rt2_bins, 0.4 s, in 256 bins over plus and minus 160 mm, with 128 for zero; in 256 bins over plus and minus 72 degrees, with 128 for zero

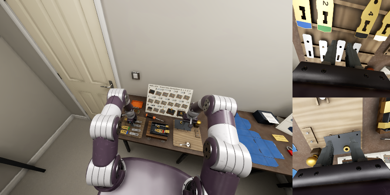R 496 -213 1021, 1 0 -100, -2 100 0, 42. L 457 236 937, 0 -8 -100, 100 2 0, 26. Base. Camera 23 18 1748, 69 15 -70, 22 -98 0

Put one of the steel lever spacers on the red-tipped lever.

0 128 128 128 128 128 128 141 128 127 121 128 128 128 185 128 128 128
